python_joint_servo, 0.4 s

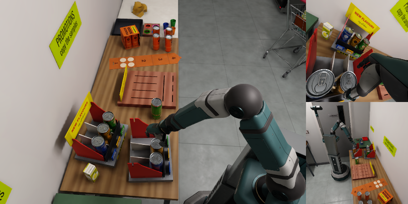R joints 98 35 116 -1 1, 1 -516 1115, 2 12 -99, -15 -98 -12, 53, tips 15 0 124, 15 94 126, 6 43 74. Torso joints 890. Base. Camera 484 -257 2110, -54 -30 -78, -48 88 -1
arm.servo_j([1.714, 0.619, 2.019, -0.018, 0.010])
arm.gripper.move(0.053)
arm.move_thumb(0.015, 0.000, 0.124)
arm.move_index(0.015, 0.094, 0.126)
arm.move_middle(0.006, 0.043, 0.074)
torso.move(0.890)
base.move(0.000, 0.000, 0.000)

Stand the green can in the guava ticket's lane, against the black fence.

arm.servo_j([1.703, 0.602, 2.005, 0.002, -0.110])
arm.gripper.move(0.054)
